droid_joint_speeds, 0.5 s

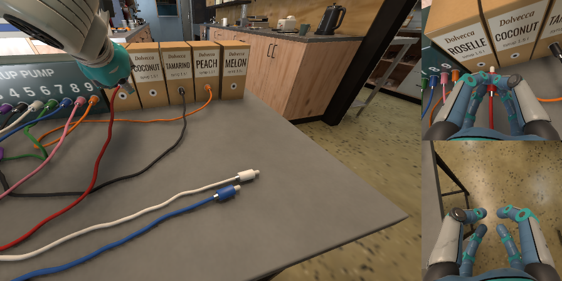R joints 114 106 -118 119 -96 44 -13, 469 -448 236, 59 6 -80, -49 -77 -42, 25, tips 0 -19 123, 19 0 123, 0 19 123, -19 0 123. L joints 85 52 -100 120 -151 86 58, 526 238 118, 76 27 -59, 56 -74 38, 8, tips 0 4 121, 5 0 121, 0 -16 122, -17 0 121. Torso joints 449. Base. Head 3 39. Camera 162 5 232, 77 4 -63, 5 -100 0

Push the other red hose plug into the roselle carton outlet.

[0.02, 0.01, 0.01, 0.00, 0.02, 0.02, -0.01, 0.80, 0.000, 0.000, 0.000, 0.000, 0.000, 0.000, 0.000, 0.000, 0.000, 0.000, 0.000, 0.000, -0.16, -0.14, -0.11, -0.30, -0.08, 0.09, 0.21, 1.00, 0.000, 0.000, 0.000, 0.000, 0.000, 0.000, 0.000, 0.000, 0.000, 0.000, 0.000, 0.000, -0.007, 0.000, 0.000, 0.000, 0.00, 0.00]
